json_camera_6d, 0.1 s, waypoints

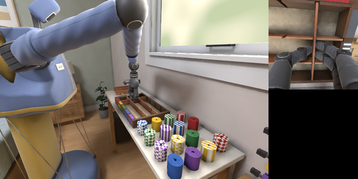R -2 73 1012, 0 93 37, -38 -34 86, 8, tips 0 -15 176, 15 15 178, -15 16 178. Base. Camera 434, -3 -95 -31
{"arm": {"position": [-0.002, 0.073, 1.012], "rotation": [-0.924, 0.145, -0.354, -0.383, -0.339, 0.859], "gripper": 0.008, "thumb": [0.000, -0.015, 0.176], "index": [0.015, 0.015, 0.178], "middle": [-0.015, 0.016, 0.178]}, "base": [0.000, 0.000, 0.000]}

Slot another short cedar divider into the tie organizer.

{"arm": {"position": [-0.002, 0.072, 1.012], "rotation": [-0.924, 0.148, -0.353, -0.382, -0.339, 0.860], "gripper": 0.010, "thumb": [0.000, -0.017, 0.176], "index": [0.015, 0.016, 0.178], "middle": [-0.015, 0.016, 0.178]}, "base": [0.000, 0.000, 0.000]}
